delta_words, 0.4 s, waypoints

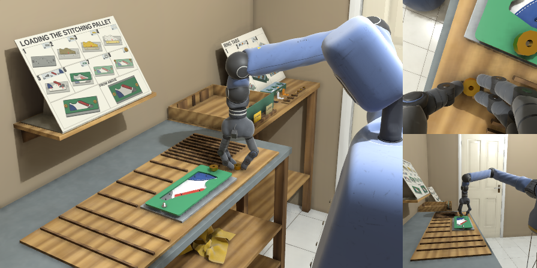R 101 794 1594, 0 100 0, -96 0 28, 19, tips 0 -22 176, 15 20 177, -15 19 178. Base. Camera 826, -1 39 92, 100 3 0

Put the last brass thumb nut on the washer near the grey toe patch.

R left 2 up 40 near 4 ccw 12 close 15t500508498i500496499m500495498 B500500500
